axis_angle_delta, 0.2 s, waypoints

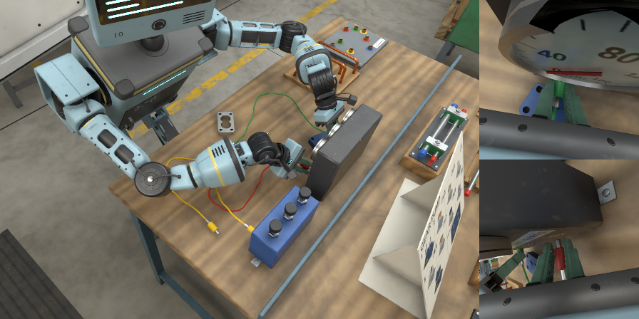R 646 167 55, 45 65 -61, 5 -70 -71, 16. L 637 342 57, 53 2 -85, 6 -100 1, 16. Base. Camera 899 -490 928, -38 48 -79, 72 69 6

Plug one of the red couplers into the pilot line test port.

right position: -0.1 0.0 0.0; rotation: 0.02 -0.64 -0.77 3.9; gripper: 0.0
left position: -0.1 0.0 -0.1; rotation: -0.27 0.91 -0.31 0.3; gripper: 0.0
base: 0.0 0.0 0.0
